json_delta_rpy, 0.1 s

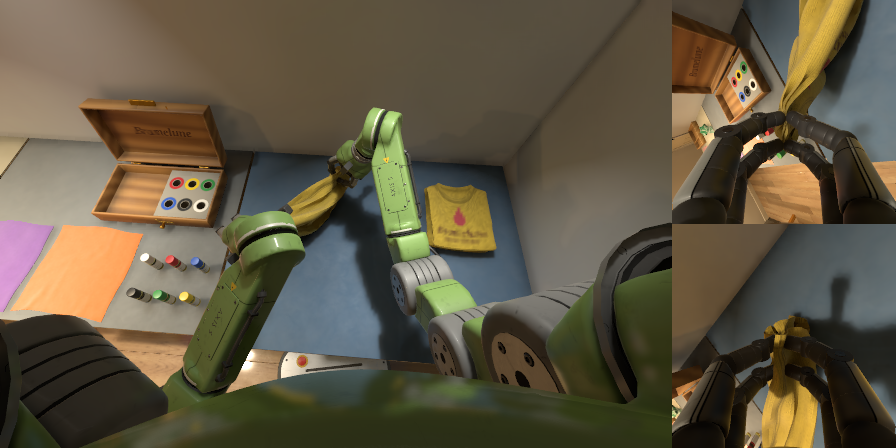R 584 -72 116, 30 27 -91, -66 -63 -40, 0, tips 19 -9 145, 18 5 142, -18 6 143, -18 -10 144. L 356 166 224, 43 40 -81, -60 -54 -59, 0, tips 19 9 145, 18 -6 143, -18 -7 144, -18 7 144. Base. Head -6 63. Camera 95 -6 775, 45 -5 -89, -10 -100 0

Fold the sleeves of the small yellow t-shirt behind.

{"right": {"position": {"x": -4.4, "y": -4.1, "z": -5.4}}, "left": {"position": {"x": -4.6, "y": -4.2, "z": -5.5}, "rotation": {"roll": -0.3, "pitch": 0.5, "yaw": 0.5}}}
